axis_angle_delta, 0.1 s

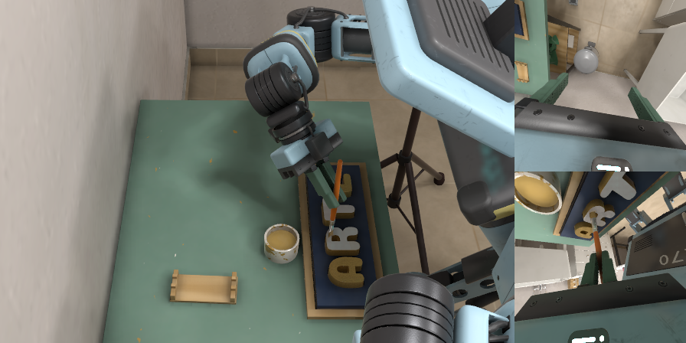R 362 -6 133, -50 51 -70, -72 -70 0, 9. L 395 478 330, 0 0 -100, 0 100 0, 110. Base. Camera 525 749 1016, -3 -68 -73, -100 2 2

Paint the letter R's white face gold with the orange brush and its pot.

right position: -0.1 0.0 0.2; rotation: -0.88 0.47 0.07 0.3; gripper: 0.0
left position: 0.0 0.0 0.0
base: 0.0 0.0 0.0
